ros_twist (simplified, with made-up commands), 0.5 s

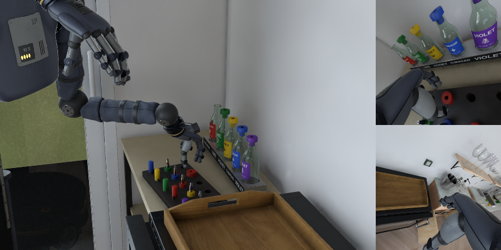R 456 -255 565, 0 0 -100, 100 0 0, 96, tips 15 -12 123, 21 106 124, 4 106 125, -13 107 122, -28 104 102. L 386 434 71, -1 0 -100, -34 -94 0, 48, tips 15 -15 124, 24 -78 126, 7 -78 125, -10 -40 66, -21 -39 60. Base. Camera 939 -1048 819, -33 87 -36, 93 36 0

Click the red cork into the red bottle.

right_twist: {linear: {x: 0.000, y: 0.000, z: 0.000}, angular: {x: 0.00, y: 0.00, z: 0.00}}
right_gripper: {position: 0.096}
right_thumb: {thumb_x: 0.000, thumb_y: 0.000, thumb_z: 0.000}
right_index: {index_x: 0.000, index_y: 0.000, index_z: 0.000}
right_middle: {middle_x: 0.000, middle_y: 0.000, middle_z: 0.000}
right_ring: {ring_x: 0.000, ring_y: 0.000, ring_z: 0.000}
right_little: {little_x: 0.000, little_y: 0.000, little_z: 0.000}
left_twist: {linear: {x: -0.001, y: 0.000, z: -0.060}, angular: {x: 0.00, y: -0.01, z: 0.00}}
left_gripper: {position: 0.037}
left_thumb: {thumb_x: 0.000, thumb_y: -0.012, thumb_z: 0.000}
left_index: {index_x: 0.000, index_y: 0.015, index_z: 0.000}
left_middle: {middle_x: 0.000, middle_y: 0.014, middle_z: 0.000}
left_ring: {ring_x: 0.000, ring_y: 0.000, ring_z: 0.000}
left_little: {little_x: 0.000, little_y: 0.000, little_z: 0.000}
cmd_vel: {linear: {x: 0.000, y: 0.000}, angular: {z: 0.000}}
